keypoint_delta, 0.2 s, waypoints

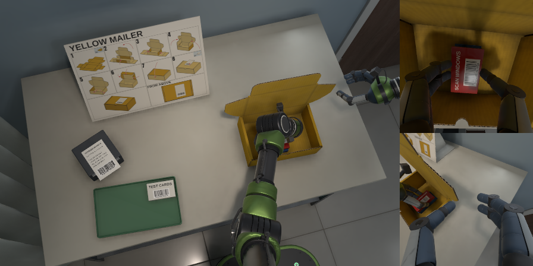R 471 1161 567, -64 64 42, 56 1 83, 40, tips 0 -29 145, 12 28 147, -12 28 146. L 281 1300 452, -3 99 15, 98 0 20, 50, tips 0 33 145, 12 -34 147, -12 -34 147. Base. Camera 2144, 1 94 33, 100 -1 0

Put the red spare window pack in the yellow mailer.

R500500500502500504497500496t500500500i500500500m500500500 L500498500505499500496499499t500502500i500497500m500497500 B500500500
